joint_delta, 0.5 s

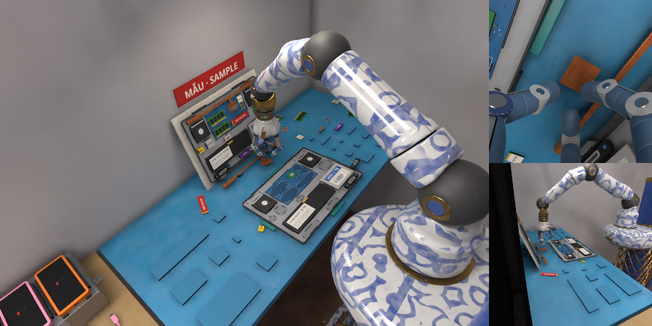R joints 12 58 -6 73 6 50 -19, 611 -153 52, -1 0 -100, 100 -1 -1, 23, tips 0 -20 147, 17 10 147, -17 10 147. Torso joints 579. Base. Camera 40 474 775, 56 -49 -67, -73 -67 -12

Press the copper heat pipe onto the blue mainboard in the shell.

R461557499375500565549501t500500500i500500500m500500500
